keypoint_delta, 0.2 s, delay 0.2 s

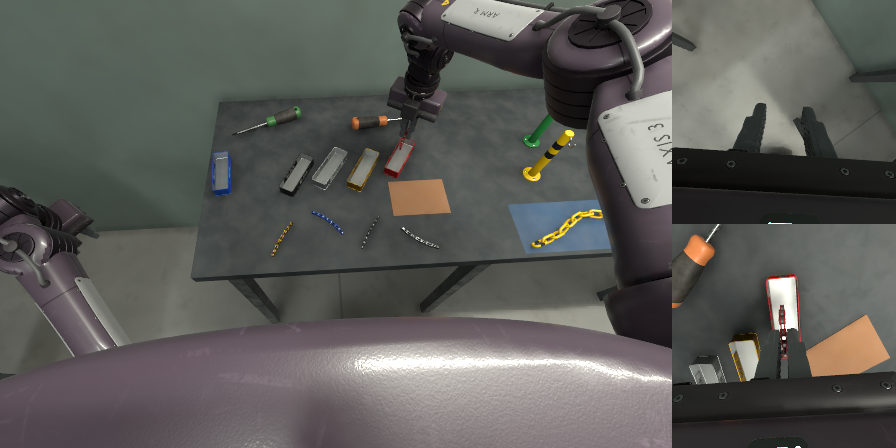R 171 549 539, 0 100 1, 88 0 -48, 6. L -524 577 262, -21 95 23, 63 -5 78, 36. Camera 1424, 0 89 47, 100 0 0

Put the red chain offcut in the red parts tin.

R496549494507500494495500500 L500500500
